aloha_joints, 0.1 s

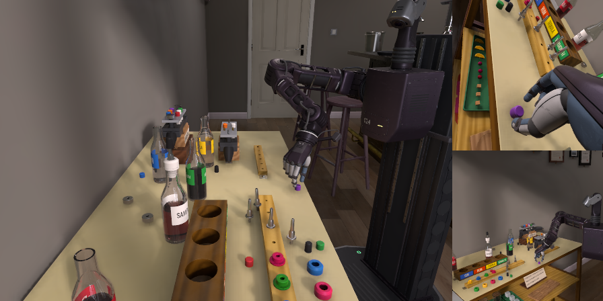R joints 102 16 -114 119 49 -58 87, 432 78 828, 0 0 -100, 84 54 0, 17, tips 12 19 104, 13 60 105, 6 36 62, -8 34 55, -18 33 50. Torso joints 550. Base. Camera 870 830 1245, -26 -90 -35, -96 28 -1
[1.772, 0.287, -1.992, 2.073, 0.855, -1.015, 1.519, 0.21, 0.012, 0.019, 0.104, 0.013, 0.060, 0.105, 0.006, 0.036, 0.062, -0.008, 0.034, 0.055, -0.018, 0.033, 0.050, 0.550, 0.000, 0.000, 0.000]

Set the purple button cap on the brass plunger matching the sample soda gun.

[1.745, 0.286, -2.002, 2.065, 0.823, -1.014, 1.525, 0.21, 0.012, 0.018, 0.104, 0.013, 0.060, 0.105, 0.006, 0.036, 0.062, -0.008, 0.034, 0.055, -0.018, 0.033, 0.050, 0.550, 0.000, 0.000, 0.000]
